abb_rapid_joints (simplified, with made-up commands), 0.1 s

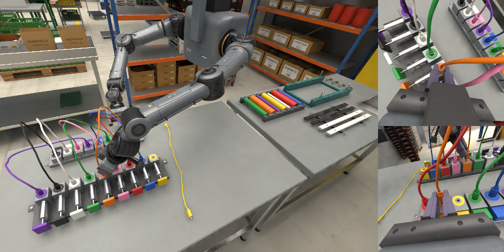R joints 74 25 -111 75 5 22 -107, 588 73 78, 20 92 -34, 98 -21 0, 14. L joints 84 25 -102 36 -48 29 60, 748 250 94, 35 -45 -82, -79 -61 0, 14. Torso joints 445. Base. Camera 789 739 678, -52 -56 -65, -77 64 7
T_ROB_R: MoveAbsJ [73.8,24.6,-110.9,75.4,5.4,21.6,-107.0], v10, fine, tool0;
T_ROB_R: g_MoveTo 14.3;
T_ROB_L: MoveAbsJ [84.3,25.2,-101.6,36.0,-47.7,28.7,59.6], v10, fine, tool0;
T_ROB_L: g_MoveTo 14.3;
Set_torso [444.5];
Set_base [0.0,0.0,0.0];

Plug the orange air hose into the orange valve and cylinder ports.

T_ROB_R: MoveAbsJ [73.7,24.5,-111.3,75.4,5.1,21.2,-107.2], v40, fine, tool0;
T_ROB_R: g_MoveTo 0.3;
T_ROB_L: MoveAbsJ [83.7,24.8,-101.7,35.6,-47.8,28.7,59.6], v50, fine, tool0;
T_ROB_L: g_MoveTo 0.0;
